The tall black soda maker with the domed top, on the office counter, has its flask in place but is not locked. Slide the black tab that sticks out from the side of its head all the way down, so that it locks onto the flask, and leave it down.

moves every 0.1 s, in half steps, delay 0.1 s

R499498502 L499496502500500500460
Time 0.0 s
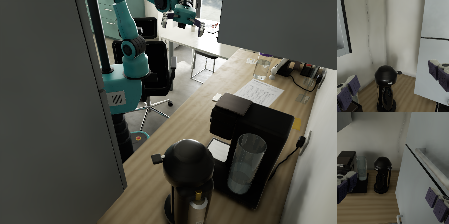C540 R409558428568529432428508431116e362555577 L512570441490507401403478508116e430545559

L495502491502502496460
L491510476504506491460
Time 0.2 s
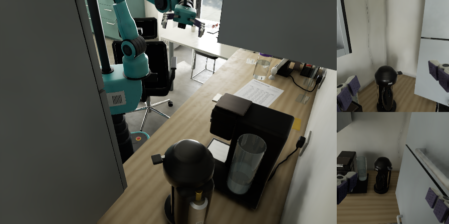C540 R409558428568529432428508431116e362555577 L512570441490507401403478508114e430545559

L485520454510512482460
L481530433514518473460
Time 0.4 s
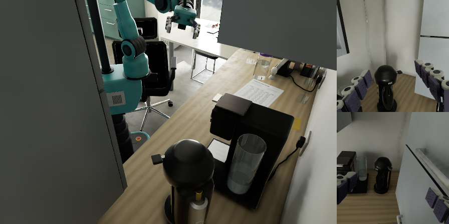C540 R409558428568529432428508431116e362555577 L511571439488509401402480510075e431545559

L479536419516520468460
L477538413517520466460
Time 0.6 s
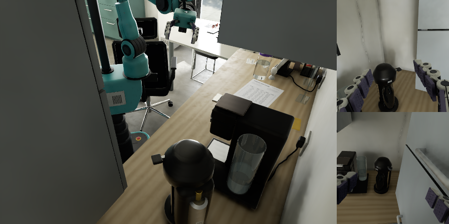C540 R409558428568529432428508431116e362555577 L510574433484514402402488514073e435543557

R497496503 L475538413516520463460
L474538415517518461460
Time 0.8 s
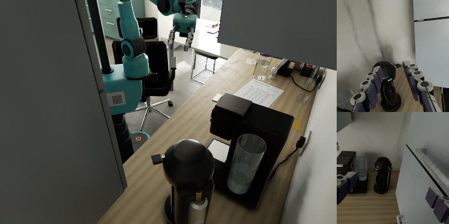C540 R409558428568529432428508431116e362555577 L508577425480520404402497520027e441542554

L474536415515516461500
L476536415515516461500
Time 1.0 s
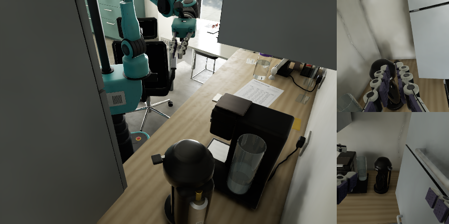C540 R409558428568529432428508431116e362555577 L506581417477527406403507525002e446542551

R499498502 L475534417513516460500
R499498502 L477534418511514459500
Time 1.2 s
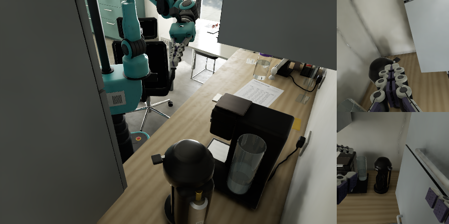C540 R409558429568529432428508431116e362555577 L504584410477534409406517530000e450541548

L478534421511514459500
L479532423511514459500
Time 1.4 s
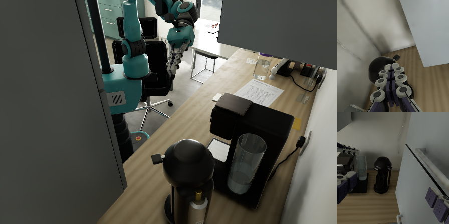C540 R409558428567529432428508432116e362555577 L502588402477539411410526535000e453541544

L478530425509514458500
L479528428509514458500
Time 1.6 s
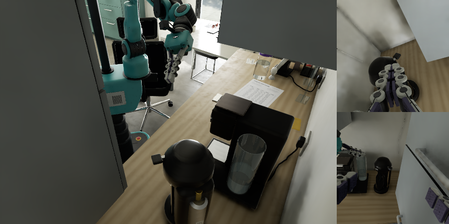C540 R409558428567529432428508432116e362555577 L501591396478545413415536540000e456542539

L479528428509514458500
L481528428509514458500
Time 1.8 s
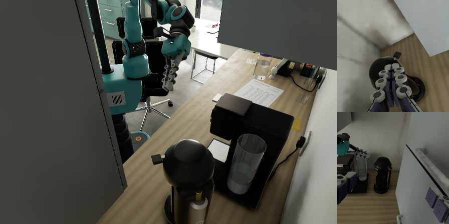C540 R409558428567529432428508432116e362555577 L499593389480550415422545544000e458542535

L480528430507514459500
L482528431507516459500
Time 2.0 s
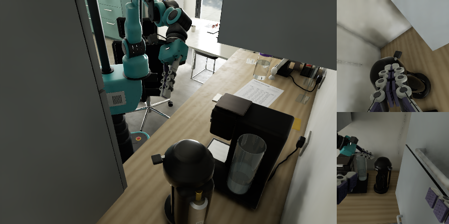C540 R409558428567529432428508432116e362555577 L497596383483554418430552549000e459543530

L481526433507516459500
L481526433509516460500
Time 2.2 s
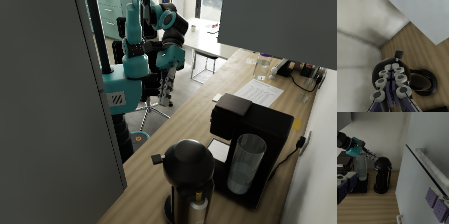C540 R409558428567529432428508432116e362555577 L496599377486558420439559553000e461544525

L481524433509516460500
L483526434509516460500
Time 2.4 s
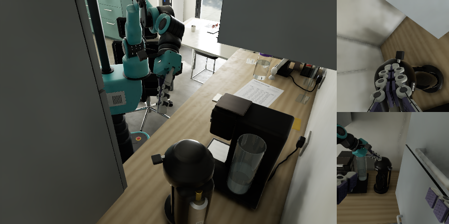C540 R409558428567529432428508432116e362556577 L494601371489561422449564557000e462546520

L484526436509516460500
L484524436509516460500
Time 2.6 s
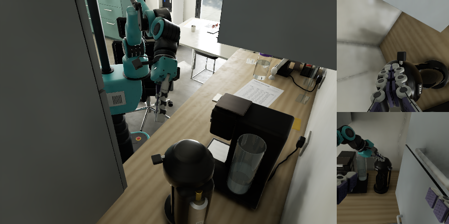C540 R409558428567529432428508432116e362556577 L493604365493564424460568561000e462547515

L484524436509518460500
L486524437509518460500
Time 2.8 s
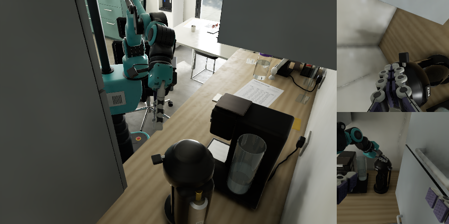C540 R409558428567529432428508432116e362556577 L492606359497567426471570565000e463550510

L487522444507516464500
L491516455506512470500
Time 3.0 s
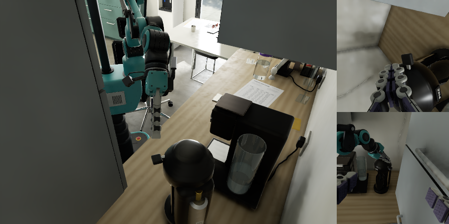C540 R409558428567529432428508432116e362556577 L491609354501569428483571568000e463552504

L492510473504508480500
L497502488
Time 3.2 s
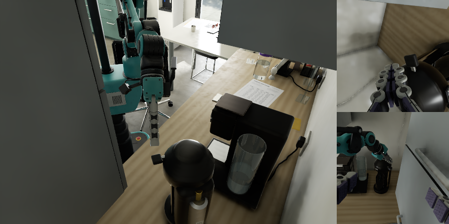C540 R409558428568529432428508432116e362556577 L490611350504570429492571570000e462555500

hold
hold
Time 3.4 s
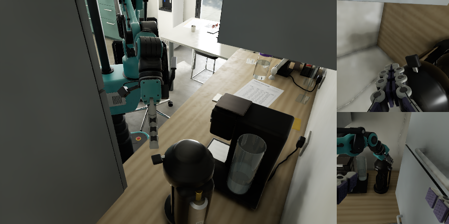C540 R409558428568529432428508431116e362556577 L490611349505571429494571570000e462556498

hold
hold
hold
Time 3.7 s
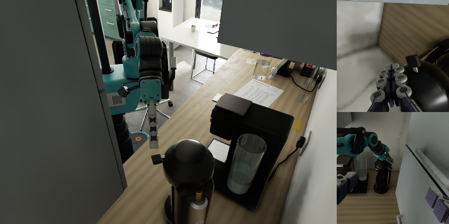C540 R409558428568529432428508431116e362556577 L490611349505571429494571570000e462556498

hold
L498494504
hold
L498494504
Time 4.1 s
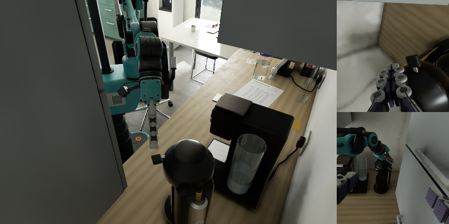C540 R409558428568529432428508431116e362556577 L490611349505571429494571570000e462556498

hold
hold
L500516504501498498500
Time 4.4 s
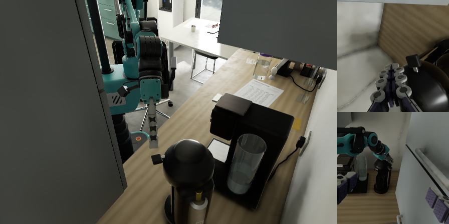C540 R409558428568529432428508431116e362556577 L489611349505571429494571570000e462556498

L503536503
L501552503
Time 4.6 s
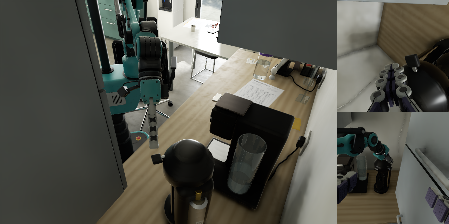C540 R409558428568529432428508431116e362556577 L490612349506571430494571571000e462556498

L501556503
L501556503
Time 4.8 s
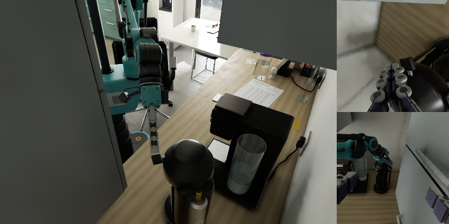C540 R409558428568529432428508431116e362556577 L490617349506571430494571570000e462556497

L500554504
L498556504
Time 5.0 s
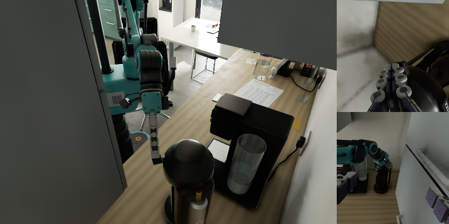C540 R409558428568529432428508431116e362556577 L490622349506571429494571570000e462557497

L498558504
L499558502
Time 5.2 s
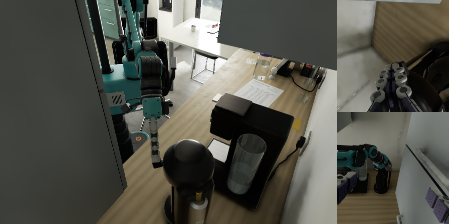C540 R409558428568529432428508431116e362556577 L490627349506571429494571570000e463558496

L499554502
L499546502
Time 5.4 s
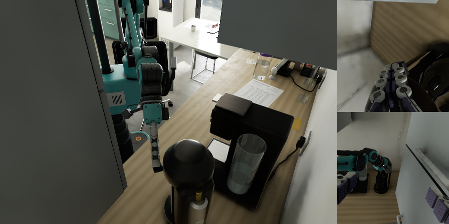C540 R409558428568529432428508431116e362556577 L490632349506571429494571570000e463559494

L499538502
L499528502
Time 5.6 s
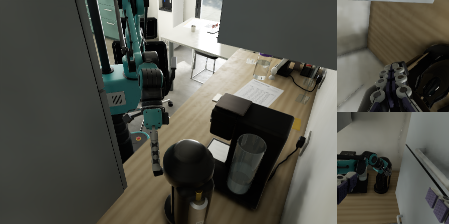C540 R409558428568529432428508431116e362556577 L490636349506571429494571570000e463560493

L499520502
L499512502
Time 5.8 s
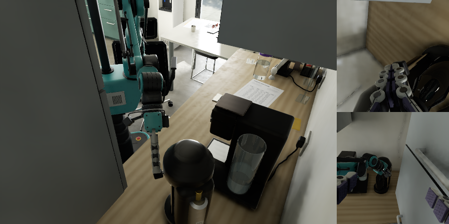C540 R409558428568529432428508431116e362556577 L490639349506571430494571570000e463560492

L498506504
L498490510
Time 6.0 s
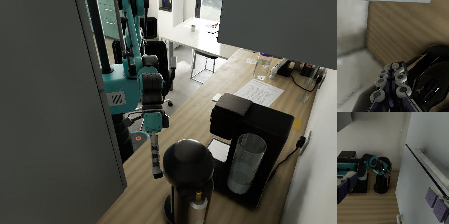C540 R409558429568529432428508431116e362556577 L490639349506570429494571570000e464561492

L496472518
L492450538
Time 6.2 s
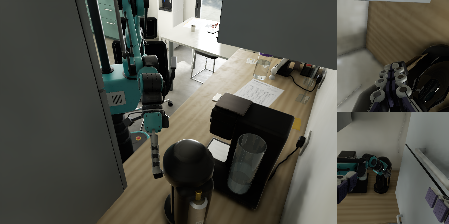C540 R409558428568529432428509431116e362556577 L490639349506570429494571570000e463561492

L489438550
L490450544
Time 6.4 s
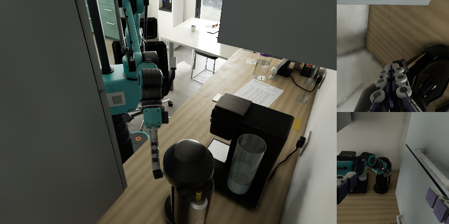C540 R409558428568529432428509431116e362556577 L489635352506571430494571571000e463558495

hold
hold
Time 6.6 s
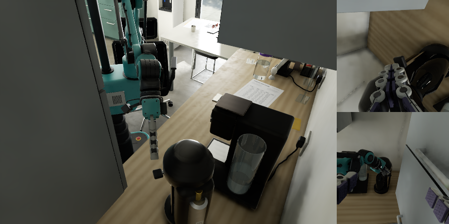C540 R409558429568529432428508431116e362556577 L488631356506571430494571571000e462555499

L500498500
hold
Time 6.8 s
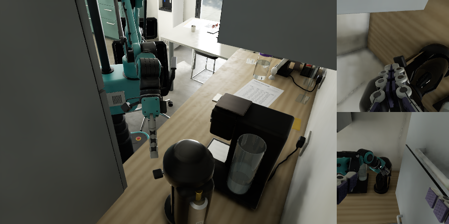C540 R409558428568529432428509431116e362556577 L488631356506571430494571571000e462555500

hold
hold
